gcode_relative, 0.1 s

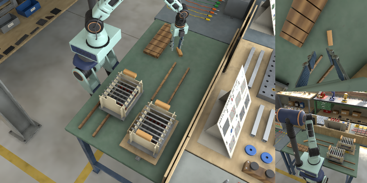R 451 293 112, 0 0 -100, 68 74 -1, 44. Base. Camera 797 -844 1231, -28 50 -82, 87 49 0

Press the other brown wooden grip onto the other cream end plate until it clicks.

G91 G1 X3.6 Y17.7 Z-10.6 A-0.2 B0.0 C-2.3 S44.1
